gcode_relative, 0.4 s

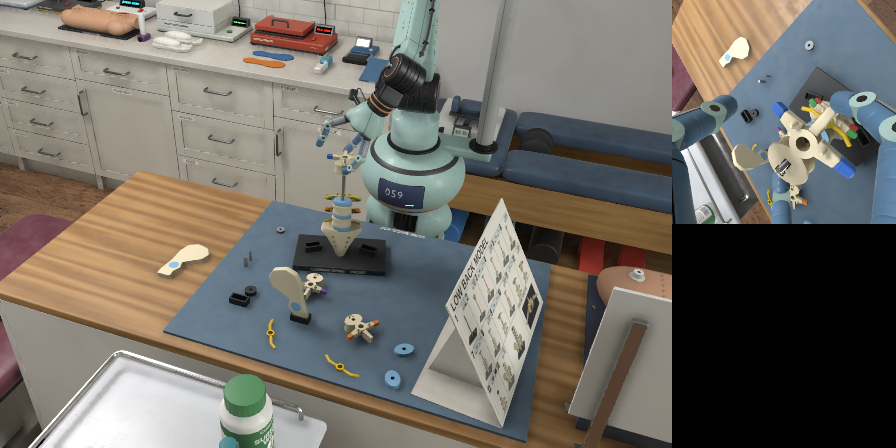R 457 -87 315, 13 -54 -83, -26 80 -55, 91, tips 0 -53 147, 48 24 147, -48 24 147. Base. Camera 1755 341 1054, -78 -26 -57, -33 94 3

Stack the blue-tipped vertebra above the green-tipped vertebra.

G91 G1 X0.1 Y-0.1 Z-61.8 A0.0 B0.0 C0.0 S76.1
